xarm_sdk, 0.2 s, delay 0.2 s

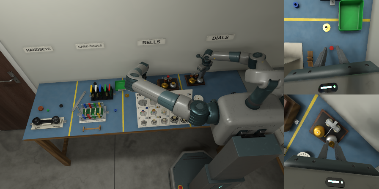R 690 -16 82, 0 -1 -100, 52 -85 0, 25. L 616 552 57, -4 21 -98, 98 18 0, 40. Base. Camera -423 542 1421, 58 -1 -81, -5 -100 -2
right.set_servo_cartesian([689.7, -15.9, 81.8, 179.7, 0.3, 31.5])
right.set_gripper_position(164)
left.set_servo_cartesian([616.4, 552.3, 56.6, -179.7, -12.1, 100.6])
left.set_gripper_position(264)
base.move(0.0, 0.0, 0.0)

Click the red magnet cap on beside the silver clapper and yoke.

right.set_servo_cartesian([689.4, -15.8, 82.3, 179.7, 0.3, 31.5])
right.set_gripper_position(0)
left.set_servo_cartesian([616.3, 551.5, 49.6, -179.9, -12.2, 100.8])
base.move(0.0, -0.1, 0.0)
